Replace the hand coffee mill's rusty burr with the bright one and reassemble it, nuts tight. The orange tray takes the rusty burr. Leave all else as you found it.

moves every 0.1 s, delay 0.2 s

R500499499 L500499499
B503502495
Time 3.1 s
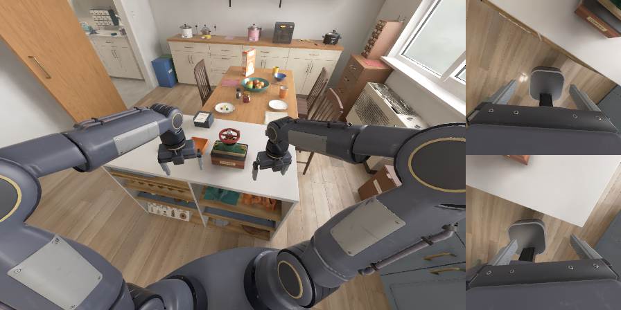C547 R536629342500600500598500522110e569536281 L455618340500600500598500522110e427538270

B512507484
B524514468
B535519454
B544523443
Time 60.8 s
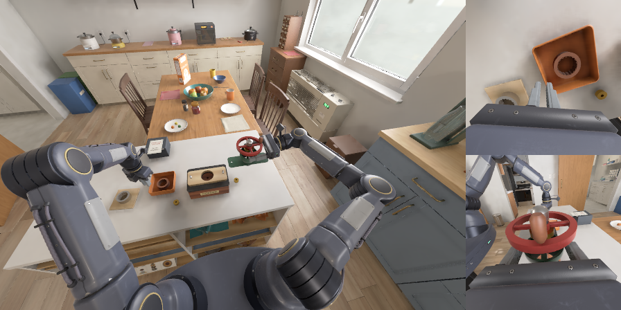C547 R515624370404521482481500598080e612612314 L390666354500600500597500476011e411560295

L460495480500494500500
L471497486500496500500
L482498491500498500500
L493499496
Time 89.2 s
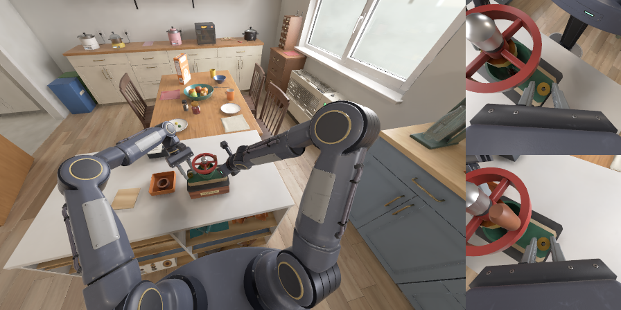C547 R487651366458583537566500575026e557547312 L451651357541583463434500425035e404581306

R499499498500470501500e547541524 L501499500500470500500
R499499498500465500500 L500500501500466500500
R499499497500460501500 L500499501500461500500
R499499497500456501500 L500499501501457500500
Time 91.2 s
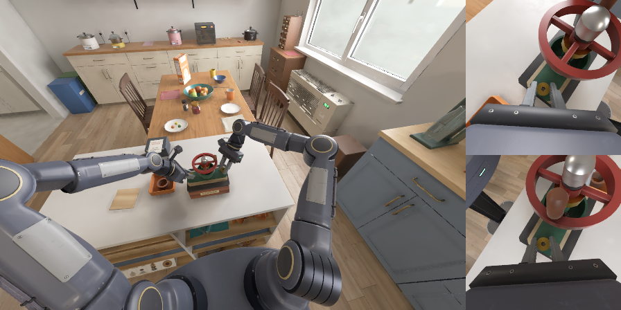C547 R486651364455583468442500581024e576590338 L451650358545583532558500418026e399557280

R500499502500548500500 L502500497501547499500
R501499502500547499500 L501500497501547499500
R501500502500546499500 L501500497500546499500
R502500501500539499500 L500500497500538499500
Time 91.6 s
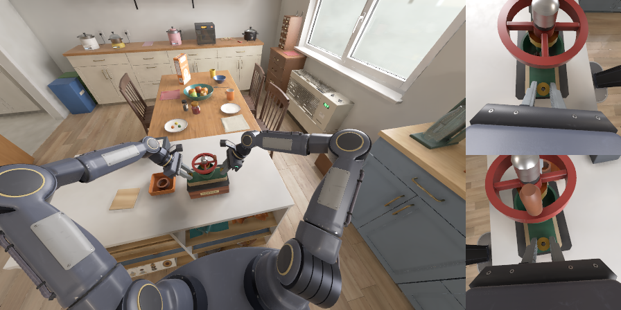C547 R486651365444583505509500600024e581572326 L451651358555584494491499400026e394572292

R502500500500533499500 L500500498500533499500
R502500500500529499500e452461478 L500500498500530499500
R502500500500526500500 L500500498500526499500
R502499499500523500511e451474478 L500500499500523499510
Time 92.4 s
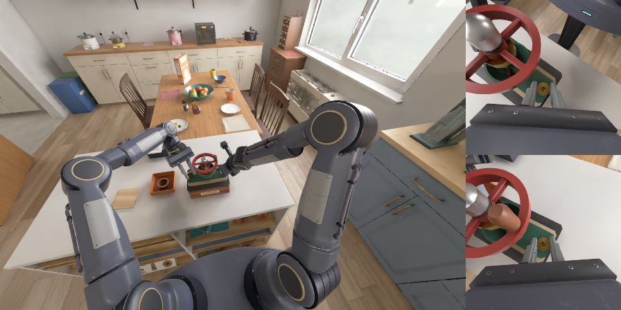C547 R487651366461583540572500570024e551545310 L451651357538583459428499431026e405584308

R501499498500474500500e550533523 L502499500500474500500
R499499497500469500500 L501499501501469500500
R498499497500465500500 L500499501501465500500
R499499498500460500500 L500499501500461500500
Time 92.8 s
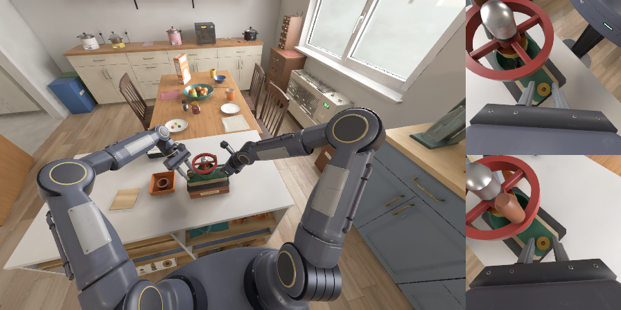C547 R487651366451583526547500588035e567554317 L451651357549583474453499412035e399580302

R500498497500456501500 L500499501500458500500
R500499497500453501500 L500499501501454500500
R500500496500453500500 L499499501501453500500
R500500496500453500500 L498499502500454500500
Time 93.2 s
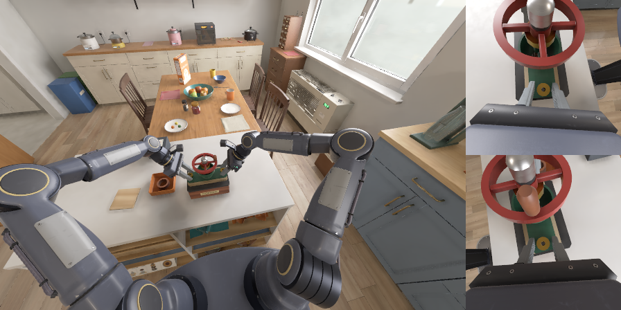C547 R486651365446583488479500598035e582582331 L451651358554583511521500402035e394566286

R501500496500453500500 L499500502500454500500
R502501497500457500500 L499499501501457500500
R502500497501464499500 L499498501501464500500
R502500497501470499482 L499498501501470500482
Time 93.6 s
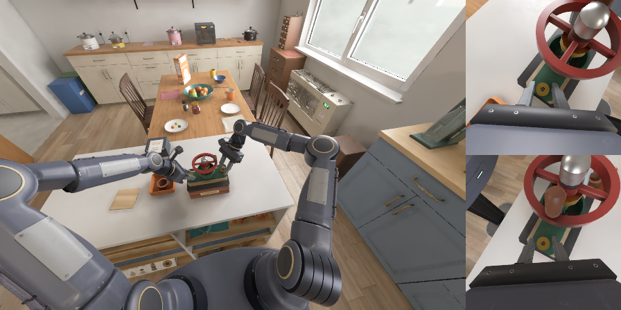C547 R487651364465582456422500562035e569594341 L451651358535583543578500437035e407550279

R501500498500480499500 L499498500500480500500
R500500499500492500500 L499499499500492500500
R499499499501506500500e507502499 L500500499500506500500
R499499499501519500500 L502500498500519500500
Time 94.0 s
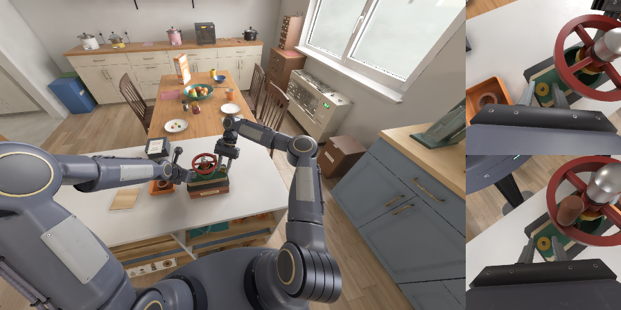C547 R487651364480583448407500536028e559596344 L450651359521583552593500463033e421543279

R499499499500530500500 L502500498499530500500
R499499500500536500500 L503500497499536501500
R499499500500540500500 L503500497500541500490e457536510
R499499501500544500500 L502500497501545500500
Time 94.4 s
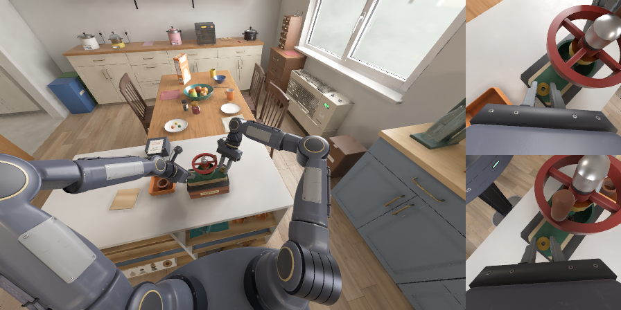C547 R487651364464583457423500564026e567595342 L450651359536584542577500436025e409549278

R499499501500546499500e525470476 L502500497501547499500
R500499501500546499500 L501500497501547499500
R501499502500546500500 L501500497501546499500
R501500501500545499500 L500500497500546499500
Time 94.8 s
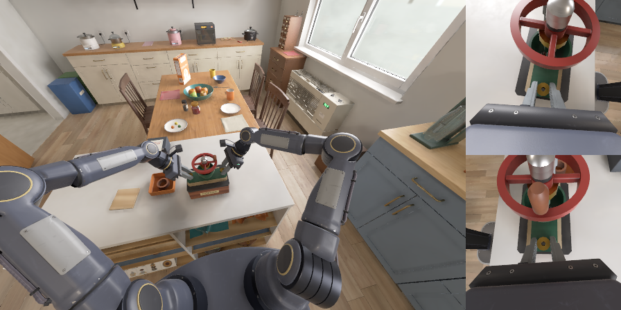C547 R486651365444583494488500599026e582579330 L451651358555584506512500401024e393569287

R501500501500539499500 L500500498500540499500
R501500500500533499500 L500500498500533499500
R502499500500529499500 L499500499500529499500
R502499500500526499500e450466478 L499500499500527499500
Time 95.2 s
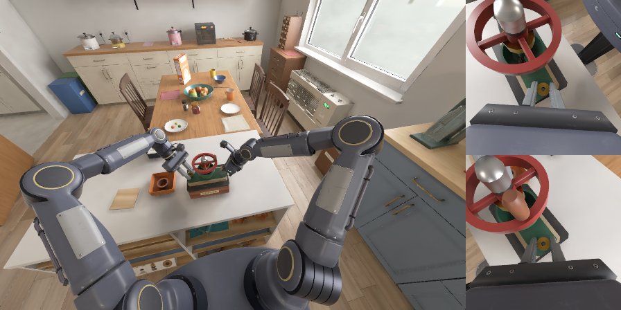C547 R486651366449583524541500591026e574561321 L451651357550583477458499409024e396578299

R502499500499524499500 L499500499500525500500
R501498499500517500500e465484484 L499500499500517500500
R501498499500507500500
L500500500
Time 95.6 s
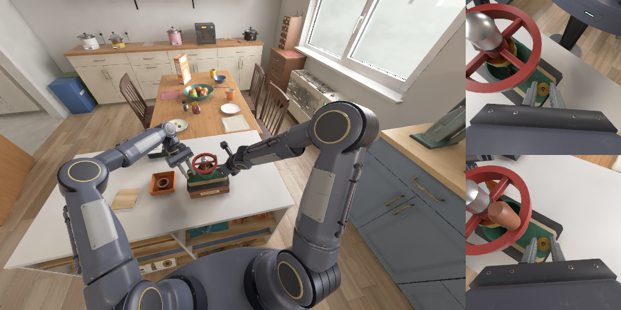C547 R487651366461583540572500570026e553546311 L451651356538583459427500431024e403585307

hold
L500499499
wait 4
R501498499500497500510 L501499500500497500511
R501499498500493499509 L501500501500493500500
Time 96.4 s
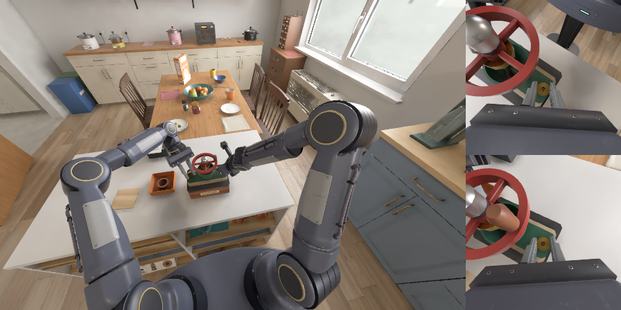C547 R487651366462583541574500567026e550544309 L451651356537583458426500433024e404585308

R500499498500485499500 L501500501500485500500
R500499498500478500500e545527521 L501500501500477500500
R501500499500472500500 L501499501500472500500
R499500498500466500500 L501499501501467500500
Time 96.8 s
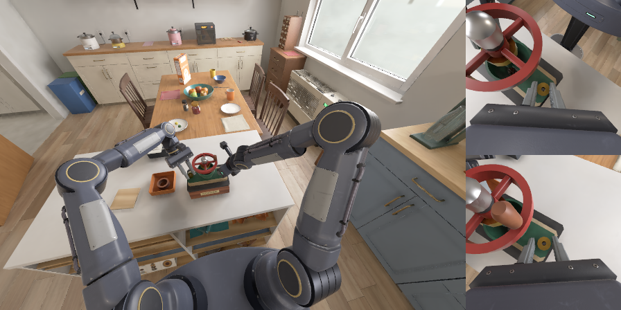C547 R487651366457583535562500578036e563551315 L451651357543583465437500422035e400583304

R499499498500463501500 L501499501501463500500
R500498498500459501500e529555526 L500499501500460500500
R500499497500455501500 L499499501500456500500
R499500496500453501500 L500499501500454500500
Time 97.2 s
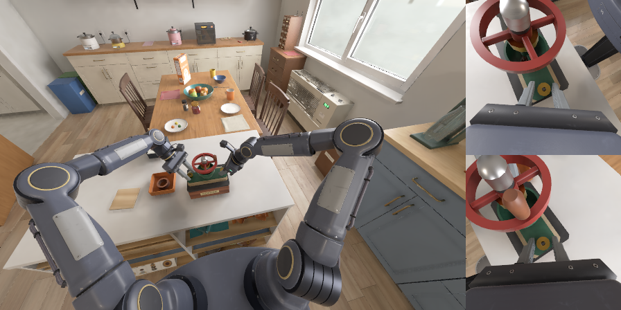C547 R486651365446583509516500599035e582573326 L451651357555583491484500401035e393573292

R500500496500454500500 L500499501501454500500
R500500496500454500500 L499499501501454500500
R501500496501453500500 L498499501500454500500
R502500497501459500500 L498499501500460500500
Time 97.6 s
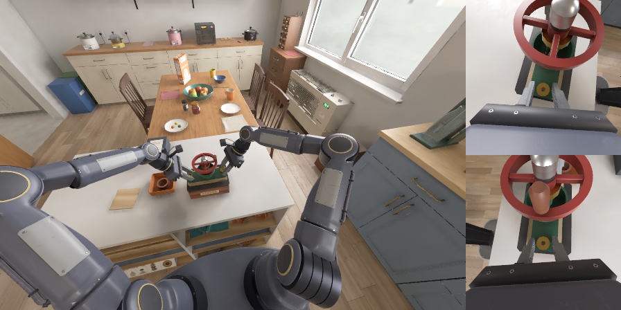C547 R486651365449583476458500591035e579587335 L451651358550583523542500409035e395562282

R502499498500465499500 L499498501501466500500
R502500498500473499482 L499498500501473500482e547478500
R501500498501483499500 L499498499500482500500
R500500499501495499500 L500499499500494501500
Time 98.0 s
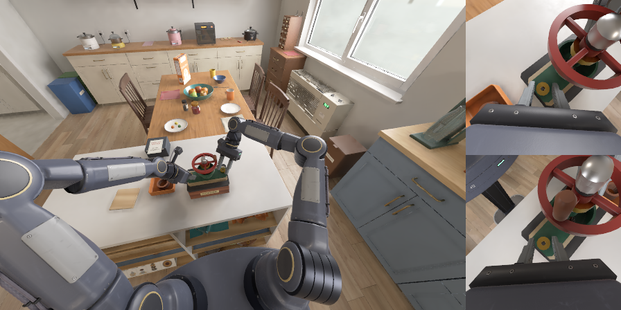C547 R487651364472583451413500549035e563596343 L450651359528583548587500450035e413547279

R499499499501509500500 L501499499500509501500
R499499499500522500500e524497494 L502500499500522500500
R499499500500531500500 L503500498500531500500
R499499501500535500500 L503500498500536500500
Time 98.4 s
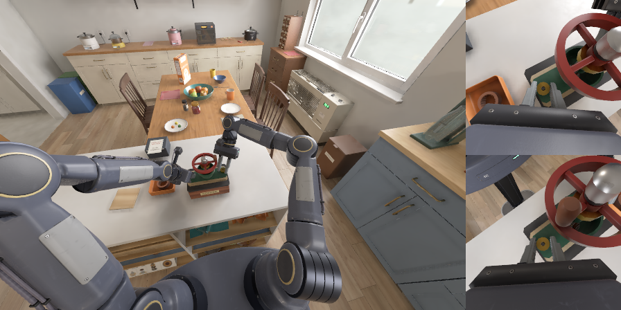C547 R487651364478583449409500540025e560596344 L450651359522583551591500459026e419544278

R499499501501540500500 L503499498500541500500
R499499502501544500490e534477478 L503499498500544499500e467542517
R500499502500547500500 L503499497500547499500
R501499502500546500500 L502499497500546499500
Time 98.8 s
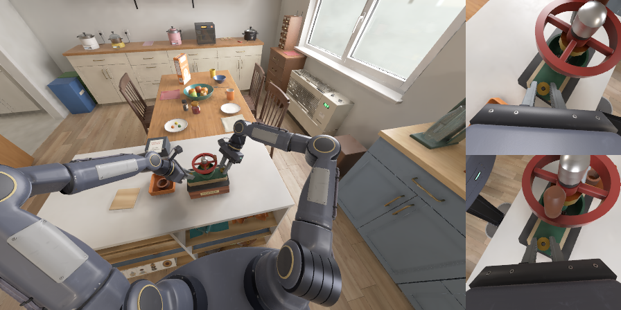C547 R486651364455583467440500580024e575590338 L450651358544584533559500419026e397558279

R501499502500546500500 L502499497500546499500
R501500502500545499500 L501499497500546498500
R501500501500540499500 L501499497500541498500
R502500501500532499500 L501499498500533499500
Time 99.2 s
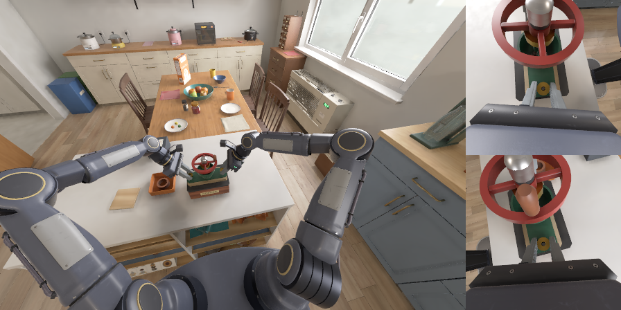C547 R486651366445583508515500599024e578567324 L451651357554584491485499401026e393578295

R502500500500528499500 L500499498500529499500
R502500500500525499500e450466478 L500499498500525499500
R502500500500523499511 L500499498500523499510
R502499499500514499500 L500499499500515499509
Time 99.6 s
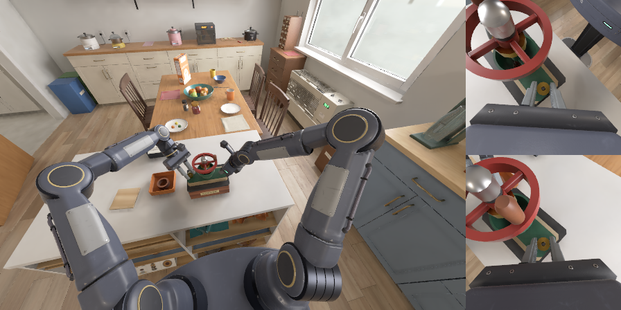C547 R486651366455583533560500580024e559548314 L451651357544583466440499420026e400585305

R501499499500503499500 L501499499500503499500
R501500498500491499500 L501499500500490500500
R500500498500481499500 L501499500500481500500
R500499499500477500500e548530523 L501500500500477500500
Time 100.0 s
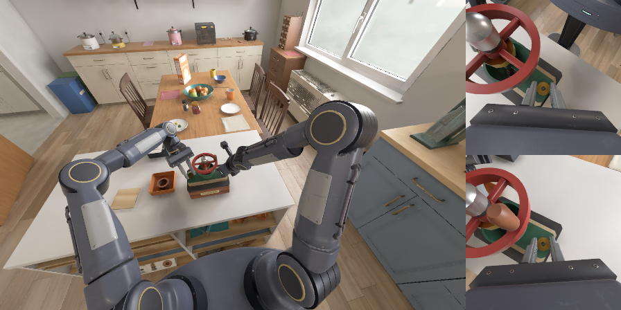C547 R487651366460583539570500571027e554546311 L451651356539583460429500429036e402586306

R499499498500472500500 L501499500501472500500
R499499497500466500500 L501499500501467500500
R500499497500463501500 L500499501500463500500
R500499497500459501500 L500499502500459499500
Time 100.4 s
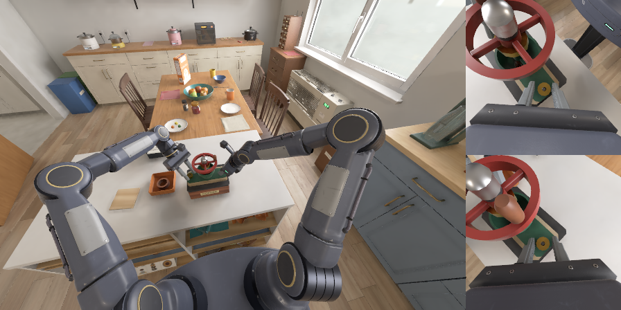C547 R486651366449584521538500592035e575562322 L451651357551583479462500408035e394579297

R499499497500455501500 L500499501501456499500
R499499497500454500500 L499499501501455500500
R500500496500454500500 L499499502500454500500
R501500496500453500500 L499499502500454500500
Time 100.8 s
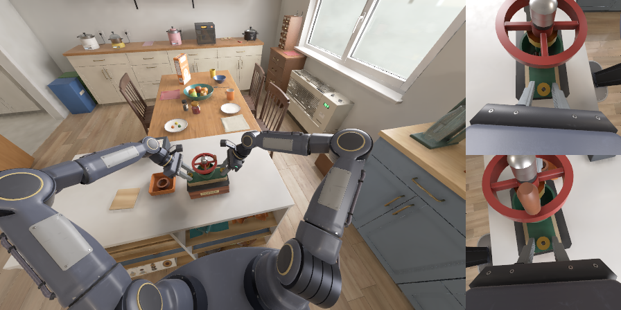C547 R486651365445583491485500599035e582580330 L451651358555583508515500401035e391570287

R502500497500454500500 L499499501500455500500
R502500497501461500500 L499499501501461500500
R502500497501467499500 L499498500501467500500e550472500
R502500498501476499482 L499498500500476500482
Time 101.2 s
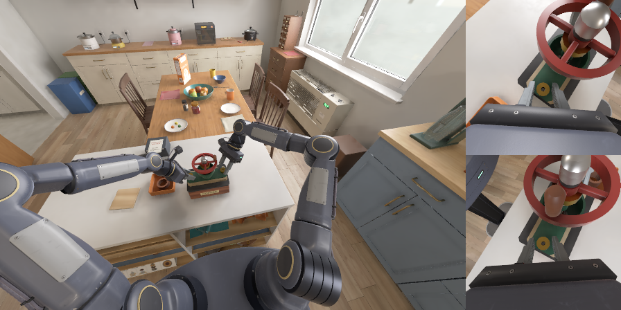C547 R487651364465583455421500561035e566594342 L450651358534583543579500438035e409549279

R500500498500485499500 L499499500500485500500
R500500499500498500500 L500499499500498501500
R499499499501512500500 L500500498500512501500
R499499500501524500500 L502500499500524500500
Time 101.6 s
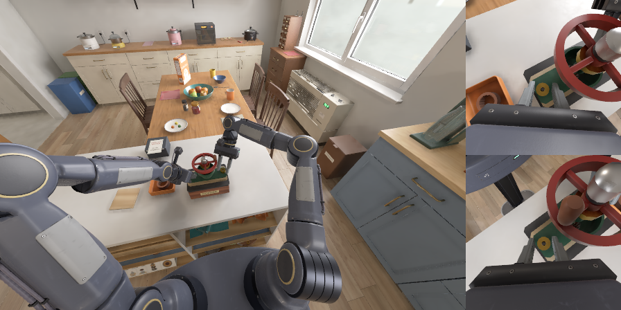C547 R487651364481583447406500535035e559596344 L450651359520583552593500464033e421544279

R499499500500532500500e532493490 L502500498500531500500
R499499500500536500500 L502500498500536500500e448539505
R499499501500542500500 L502499498500542499500
R500499501500545500500 L502499498500545499490
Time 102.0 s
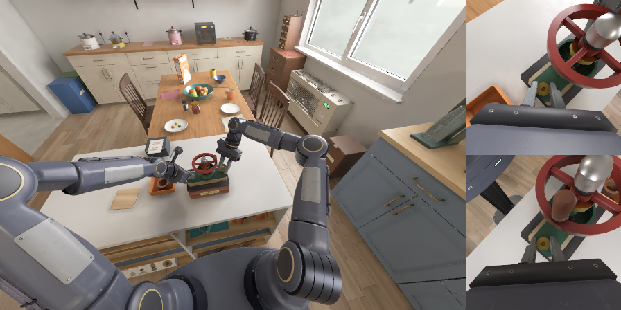C547 R487651364462583459426500567026e572592340 L450651358537584541574501433025e399556279

R500499502500545500500 L502499498500546499500
R501499502500547500500 L501499498500547499500
R501499502500547499500 L501499498500547499500
R501499501500544499500 L500499498500544499500
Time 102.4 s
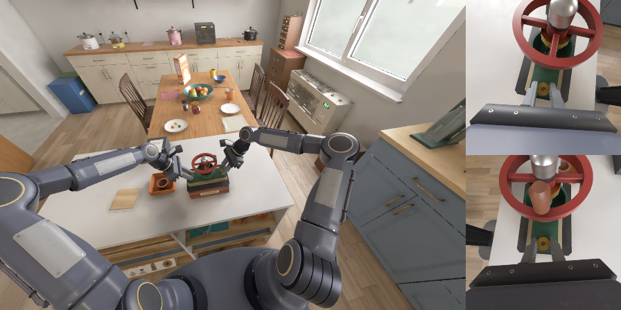C547 R486651365445583491484500599026e582577329 L451651357554584508515500401024e389575288

R502499501500539499500 L500499498500539499500
R502499500500531500500 L500499499500531499500
R502499500500529500500e452462477 L499499499500529499500
R502499500500526499500 L499499499500526499500
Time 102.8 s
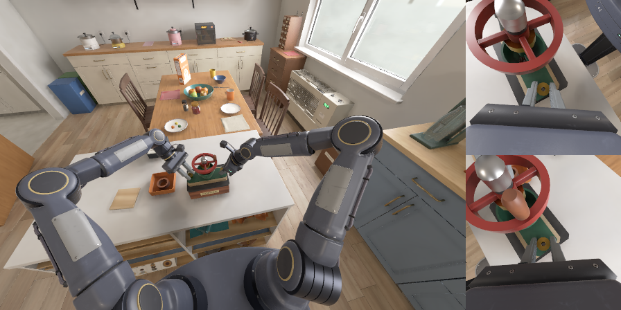C547 R486651366449583521538500592026e572559321 L451651357550584478461499408024e393583299

R502499500500522499500e453476478 L499499500499522499500
R502498499500514500500 L500499500499514499500
L500499500500505500500
hold
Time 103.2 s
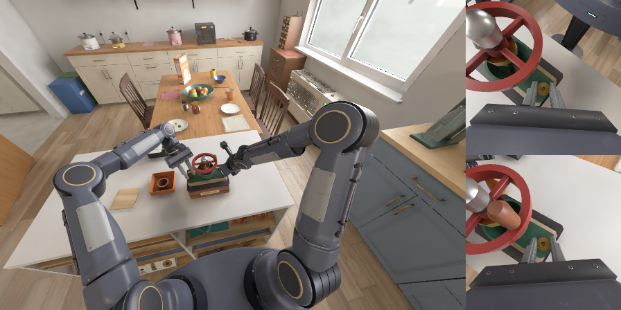C547 R487651367460583539571500571026e551545311 L451651356539583460429499430024e401588308

hold
L501499499
hold
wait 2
R501498499500498500510 L501499500500497500511
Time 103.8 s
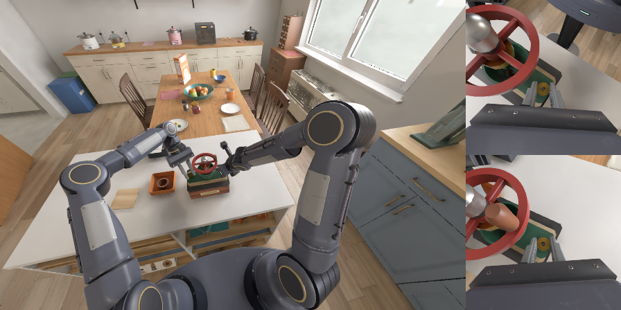C547 R487651366462583541573500568026e549544309 L451651356537583458426499433024e402589308

R501498499500493500509 L501499501501493500500
R501499498500485500500 L501499501501485500500
R501500498500479500500e543524521 L501499501500479500500
R500500499500475500500 L500499501500475500500
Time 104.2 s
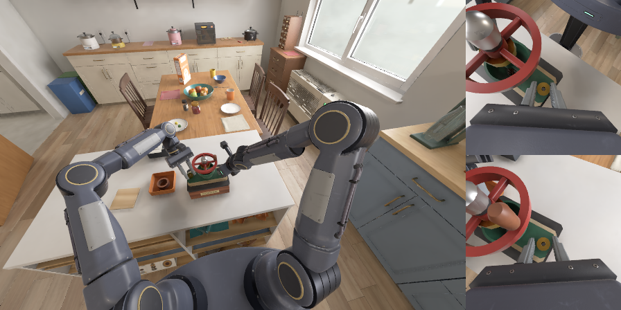C547 R487651366458583536565500576036e558548313 L451651356542583463434500425035e399587306

R498500497500469500500 L500499501500469500500
R499499497500465500500 L501500500500465500500
R499498498500461501500 L501499500501461500500
R499499498500456501500 L500499501501457500500
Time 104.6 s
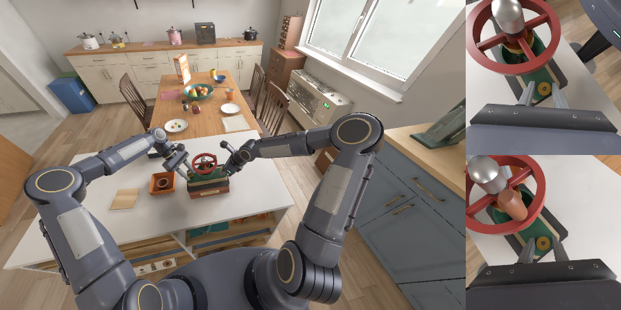C547 R486651366448583519534500594035e572559320 L451651357552583481466499406035e394583299

R500499497500454500500 L499499501500455500500
R501500496500453500500 L499499501500454500500
R500500495500453500500 L499499501501454500500
R501500496500455500500 L499499501501455500500
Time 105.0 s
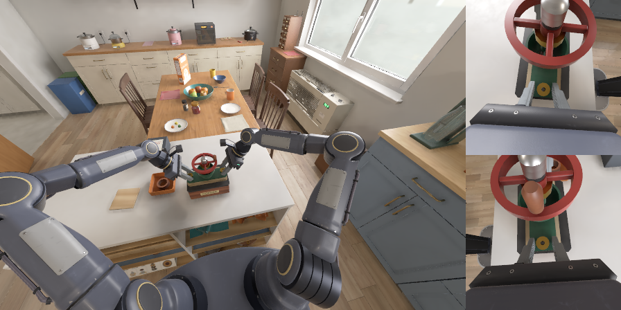C547 R486651365447583483469500595035e582582331 L451651358552584516530500405035e389571285

R501500497500458500500 L499499501500458500500
R502500497501465500500 L499498501500465500500
R501500497501470499482 L499498500501470500482e550473500
R501500498500478499500 L499498499501478500500
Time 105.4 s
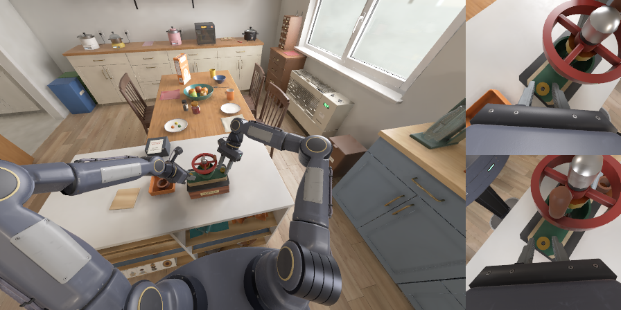C547 R487651364467583454418500558035e569594341 L450651358532584545581500442035e403553279

R500499499500488500500 L499498500500488500500
R500499499501501500500 L500499500500501500500
R500499499501515499500 L501500499500514500500
R499499500500525500500 L502501497499525500500
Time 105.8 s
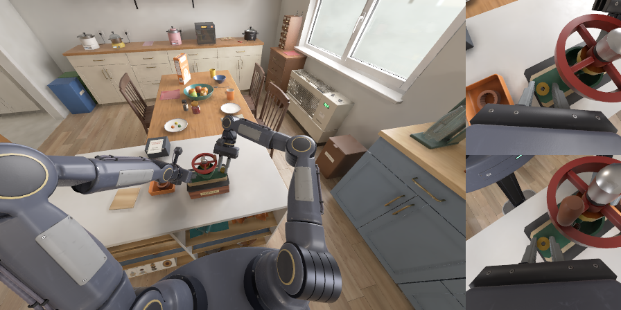C547 R487651364481583447406500534025e558596344 L450650359520583552593500464033e420544278

R499499500500532500500e532493489 L502501497499532500500e445535502
R499499500501536499490 L502501497500537500500
R499499501501542500500 L502500497500542499500
R499499501500545500500 L502500497500545499500
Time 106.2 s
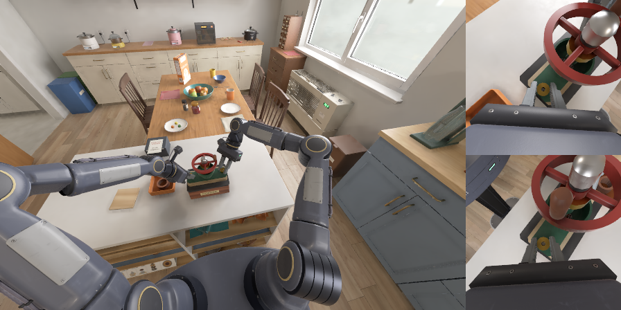C547 R486651364462583459427500568024e568593341 L450650358537584540573500432026e402553278

R500499502500547500500 L502500497500547499500
R500499502500546500500 L501500497501546499500
R501500502500546499500 L500500497500547499500
R501500501500544499500 L500500497500545499500
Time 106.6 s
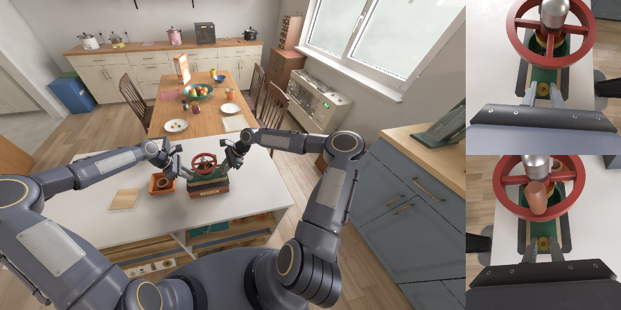C547 R486651365444583497493500600024e581576329 L451650357555584503507499400026e387576288

R501500501500538499500 L499500498500538499500
R501500500500531499500 L499500498500531499500
R502500500500527499500e455465479 L499500499500528499500
R502500500500526499500 L499500499500527499500
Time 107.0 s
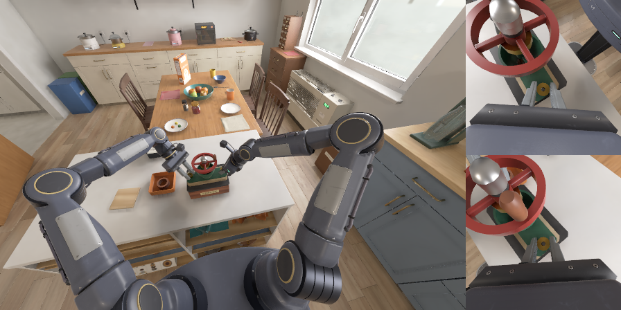C547 R486651366450583525544500590024e572559320 L451650357549583475456499410026e392585299

R502499500500521500511e456477481 L499500499501521500510
L499500500501509500509
R501499499500497499500 L500500500500497500500
R500500498500485499500 L500500501500485500500
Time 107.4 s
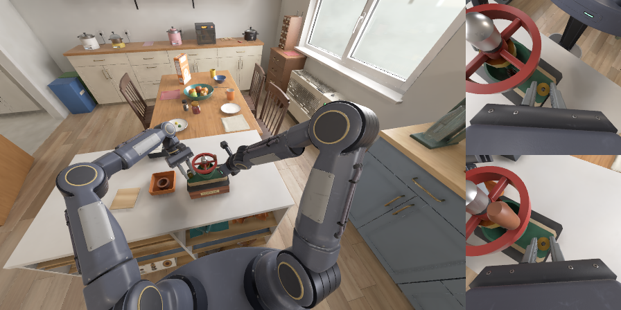C547 R487651367461583540571500570024e552545311 L451650356538583460428499431026e400589307

R500500498500478500500e547528522 L501500501501477500500
R500499498500473500500e549535523 L501499500501473500500
R499499497500467500500 L501498500501468499500
R499499497500463500500 L500499501500464499500e479485471
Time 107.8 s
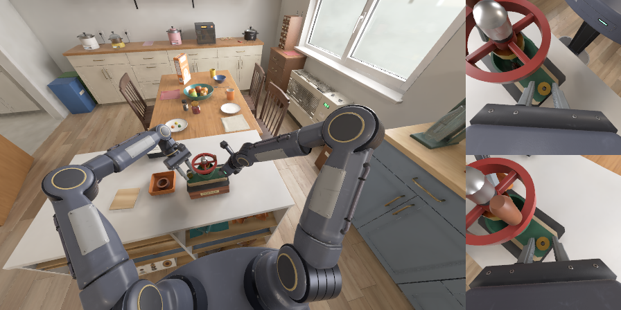C547 R486651366452583527548500588035e568555318 L451651356548583473452499412035e394586301

R500499498500458501500 L500499501500458500500
R499499497500455501500 L501499501500456500500
R500499496500453501500 L500499501500454500500
R500500496500453500500 L499499501501454500500
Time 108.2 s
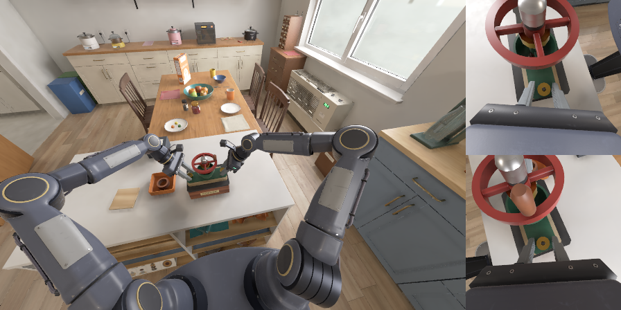C547 R486651365445583499499500600035e581572326 L451650357555583501502500400035e388579291

R501500496500453500500 L499499501501453500500
R501500496500453500500 L499500501500454500500
R502501497501459499500 L499499502500459500500
R502500498501468499500 L498498501501467500500e550466500
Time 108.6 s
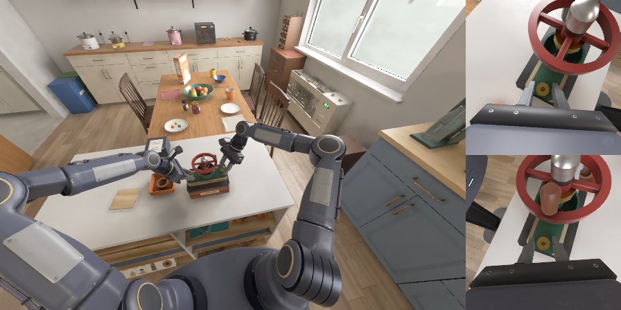C547 R487651364457583463434500575035e576590338 L451651358542584536565500424035e393562279

R502499498500474499482 L498497500501473500482
R501500498500482499500 L499498499500482500500
R500500499501492500500
R500500499501506500500 L500500499500506500500
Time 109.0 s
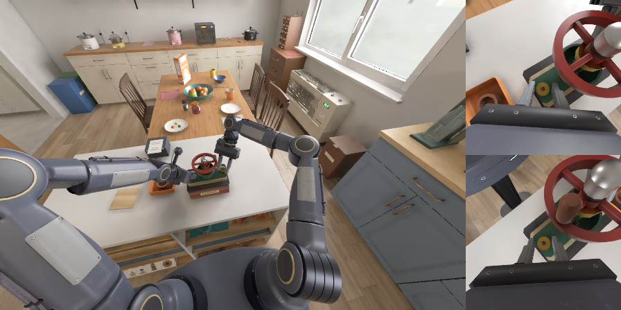C547 R487651364480583448407500536027e559596344 L450651358521583552593500463035e418544278

R500500499501519500500e522498495 L501500499500519500500
R499500499500528500500 L502500499500528500500
R499500500500533500500 L502500498500533500500e447539503
R499500500500538500500 L502500498500538500500
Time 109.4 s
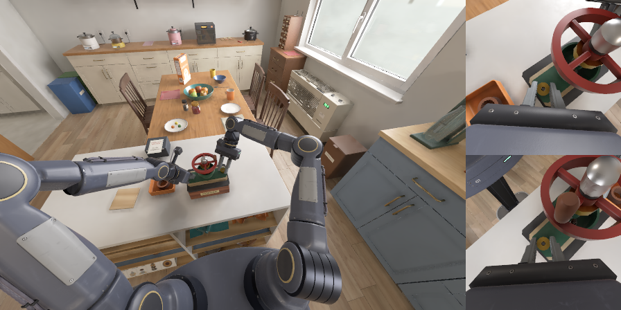C547 R487651364468583454418500557026e566595342 L450651358531584545582500443025e404552278

R499500501500543500500 L502500498500543499490e463547514
R500500501500546500500 L502500498500547499500
R500500502500547500500 L502500498501547499500
R501500502500546499500 L501500498501546499500
